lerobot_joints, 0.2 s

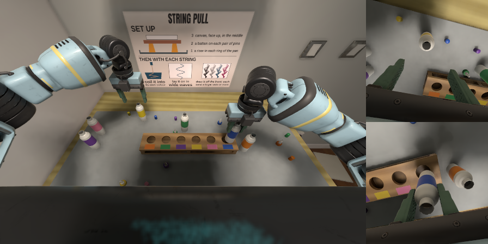R joints 78 43 -59 116 77 -109 66, 418 -207 1012, 0 0 -100, -1 -100 0, 38. L joints 103 34 -83 79 -92 95 -135, 561 220 1044, 0 -1 -100, 0 -100 1, 82. Torso joints 489. Base. Head 0 50. Camera 129 1 1407, 64 0 -77, 0 -100 0
{"right_j1.pos": 77.8, "right_j2.pos": 43.2, "right_j3.pos": -58.9, "right_j4.pos": 115.7, "right_j5.pos": 77.3, "right_j6.pos": -108.8, "right_j7.pos": 65.8, "right_grip.pos": 35, "left_j1.pos": 102.8, "left_j2.pos": 34.1, "left_j3.pos": -83.5, "left_j4.pos": 78.8, "left_j5.pos": -92.3, "left_j6.pos": 95.0, "left_j7.pos": -135.3, "left_grip.pos": 75, "t1.pos": 488.7, "forward.pos": 0.0, "left.pos": 0.0, "turn_left.pos": 0.0, "pan.pos": 0.0, "tilt.pos": 50.4}

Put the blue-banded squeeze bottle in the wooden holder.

{"right_j1.pos": 81.0, "right_j2.pos": 42.7, "right_j3.pos": -62.4, "right_j4.pos": 113.6, "right_j5.pos": 78.1, "right_j6.pos": -106.3, "right_j7.pos": 65.6, "right_grip.pos": 30, "left_j1.pos": 102.5, "left_j2.pos": 32.0, "left_j3.pos": -84.1, "left_j4.pos": 71.0, "left_j5.pos": -93.7, "left_j6.pos": 93.7, "left_j7.pos": -141.3, "left_grip.pos": 71, "t1.pos": 488.2, "forward.pos": 0.0, "left.pos": 0.0, "turn_left.pos": 0.0, "pan.pos": 0.0, "tilt.pos": 50.4}
